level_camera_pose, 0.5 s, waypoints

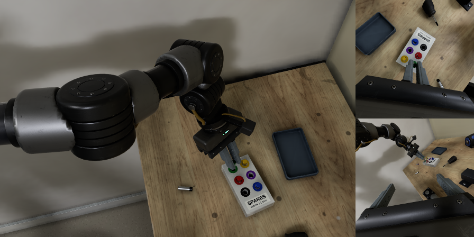R -34 637 -48, 8 30 95, 92 35 -19, 110. L 66 781 328, 31 88 -35, -74 0 -67, 10. Camera 855, -7 87 50, 100 8 0
R492659238508530595592535481110 L516695332531588465426500433010

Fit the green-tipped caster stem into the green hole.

L517697332531588465426500433000
